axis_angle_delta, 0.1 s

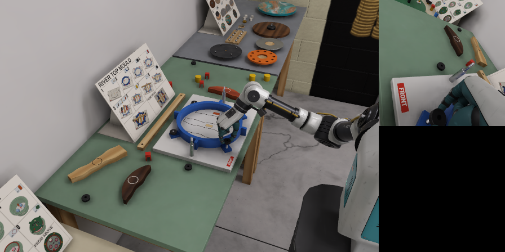R 480 -383 73, 0 0 -100, 70 71 0, 12, tips 15 28 124, 15 65 126, 7 45 63, -10 43 56, -22 42 51. Base. Camera 203 648 970, 31 -72 -61, -92 -39 -1

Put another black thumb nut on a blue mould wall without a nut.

position: 0.0 0.0 -0.6; rotation: 0.09 0.38 0.92 0.1; gripper: 0.0; thumb: 0.1 1.5 -0.4; index: 0.2 -1.5 -0.4; middle: 0.0 0.0 0.0; ring: 0.0 0.0 0.0; little: 0.1 -0.1 0.0
base: 0.0 0.0 0.0
